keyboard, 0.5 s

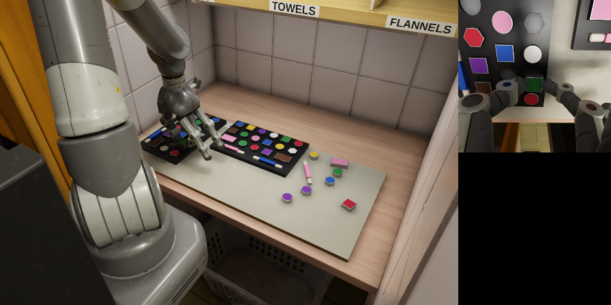R -159 588 805, 0 100 -1, 81 -1 -58, 22, tips 0 -24 176, 30 114 165, 0 21 178, -30 114 165. Camera 647, -3 63 78, 100 4 0

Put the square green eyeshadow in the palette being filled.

> a3 f8 w2 x15
